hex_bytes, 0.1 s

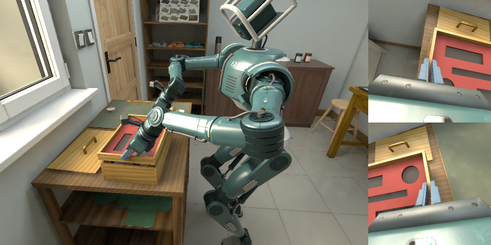R -160 446 864, -64 76 8, 12 0 99, 8. L -199 447 565, -65 76 8, 13 0 99, 8. Base. Camera 578, 1 49 87, 100 -1 0

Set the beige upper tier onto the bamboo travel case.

7ED7FA80980B7FE7F9FF17E57FE8028077F67FCFF0800800800
